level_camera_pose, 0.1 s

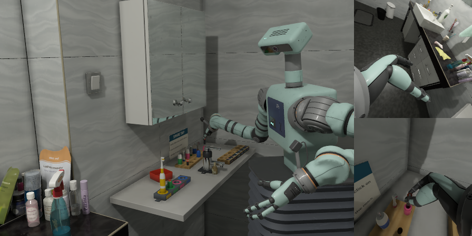R 166 528 2011, -53 80 27, 47 1 88, 2, tips 13 28 104, 13 48 106, 5 37 54. L 191 366 775, -66 37 66, 49 -45 74, 81, tips 13 10 103, 18 -89 104, 3 -89 105. Base. Camera 1401, 0 19 98, 100 3 0
R542632753447580527547501588002t500500500i500500500m500500500 L548592444434537566549455574081t500500500i500500500m500500500 B500500500

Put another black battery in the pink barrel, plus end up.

R541634753446580526547503588000t501514495i502486495
